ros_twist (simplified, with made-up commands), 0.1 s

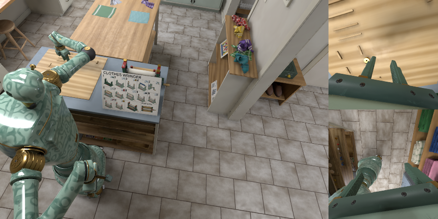R 341 -331 273, 0 0 -100, 0 -100 0, 110. L 6 667 124, 0 0 -100, 75 -66 0, 40. Base. Camera 561 -538 1219, 14 53 -84, 99 -12 9

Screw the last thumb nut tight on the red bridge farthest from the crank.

right_twist: {linear: {x: 0.000, y: 0.000, z: 0.000}, angular: {x: 0.00, y: 0.00, z: 0.00}}
right_gripper: {position: 0.110}
left_twist: {linear: {x: -0.206, y: -0.021, z: -0.088}, angular: {x: 0.00, y: -0.02, z: 0.29}}
left_gripper: {position: 0.040}
cmd_vel: {linear: {x: 0.000, y: 0.000}, angular: {z: 0.00}}
